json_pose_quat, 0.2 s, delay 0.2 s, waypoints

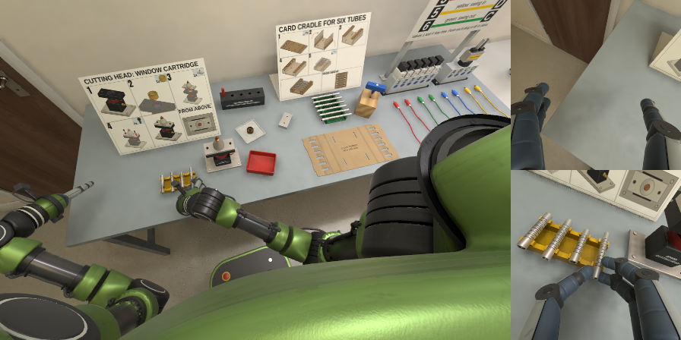R 451 104 34, 75 -2 -66, 23 -93 29, 7, tips 0 -12 145, 12 16 147, -12 8 144. L 493 471 122, 60 21 -77, 35 -94 2, 126, tips 0 75 145, 12 -74 147, -12 -74 147. Base. Camera 92 -19 755, 43 -15 -89, -32 -95 0
{"right": {"position": [0.451, 0.104, 0.034], "rotation": [0.088, 0.895, 0.170, 0.403], "gripper": 0.007, "thumb": [0.000, -0.012, 0.145], "index": [0.012, 0.016, 0.147], "middle": [-0.012, 0.008, 0.144]}, "left": {"position": [0.493, 0.471, 0.122], "rotation": [0.053, -0.925, -0.172, -0.334], "gripper": 0.126, "thumb": [0.000, 0.075, 0.145], "index": [0.012, -0.074, 0.147], "middle": [-0.012, -0.074, 0.147]}, "base": [0.000, 0.000, 0.000]}

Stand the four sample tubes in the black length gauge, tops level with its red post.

{"right": {"position": [0.451, 0.104, 0.047], "rotation": [0.090, 0.895, 0.165, 0.404], "gripper": 0.000, "thumb": [0.000, 0.001, 0.139], "index": [0.012, 0.017, 0.146], "middle": [-0.012, -0.009, 0.136]}, "left": {"rotation": [0.053, -0.926, -0.173, -0.330]}}
